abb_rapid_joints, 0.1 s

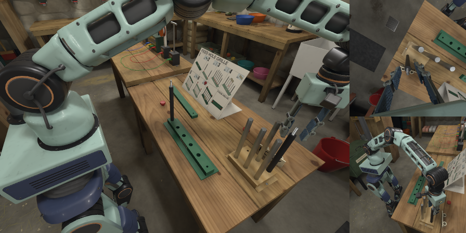R joints 15 61 -28 52 26 73 -81, 620 -300 253, -1 0 -100, -68 73 1, 45. Torso joints 444. Base. Camera 124 -415 621, 37 66 -65, 86 -50 -1
MoveAbsJ [15.0,60.5,-28.2,52.1,25.5,72.8,-80.9], vmax, fine, tool0;
g_MoveTo 45.2;
Set_torso [443.6];
Set_base [0.0,0.0,0.0];

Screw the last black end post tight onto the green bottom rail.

MoveAbsJ [14.8,62.4,-28.3,53.4,26.5,69.7,-81.5], vmax, fine, tool0;
Set_base [0.0,0.1,0.0];
